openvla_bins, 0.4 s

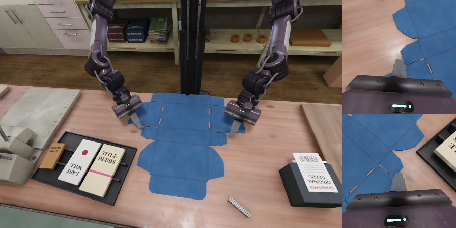R -136 49 687, 39 83 40, -78 53 -33, 0. L 239 76 636, -21 87 44, -85 -39 36, 0. Base. Camera 1390, -7 -60 -80

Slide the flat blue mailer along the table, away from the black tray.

129 132 134 128 128 128 0 128 132 134 128 128 128 1 128 128 128
